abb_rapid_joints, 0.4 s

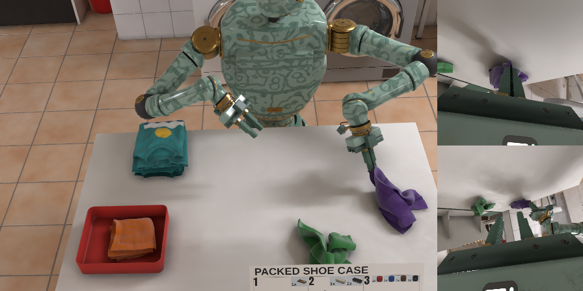R joints 64 47 -40 137 -133 79 172, 469 -73 180, 41 71 -57, -87 49 0, 29. L joints 109 57 -104 122 86 -103 132, 548 298 72, 48 28 -84, -51 86 -1, 3. Torso joints 208. Base. Camera 1807 -70 1455, -71 -7 -71, -2 100 -8
T_ROB_R: MoveAbsJ [64.1,47.0,-40.3,136.6,-133.3,79.5,171.8], vmax, fine, tool0;
T_ROB_R: g_MoveTo 28.9;
T_ROB_L: MoveAbsJ [109.3,56.7,-103.6,122.2,85.9,-102.7,132.4], vmax, fine, tool0;
T_ROB_L: g_MoveTo 2.8;
Set_torso [208.1];
Set_base [0.0,0.0,0.0];

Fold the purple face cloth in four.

T_ROB_R: MoveAbsJ [64.2,47.0,-40.4,136.6,-133.3,79.5,171.8], vmax, fine, tool0;
T_ROB_L: MoveAbsJ [113.8,58.7,-98.2,117.8,98.7,-99.9,107.7], vmax, fine, tool0;
T_ROB_L: g_MoveTo 0.0;
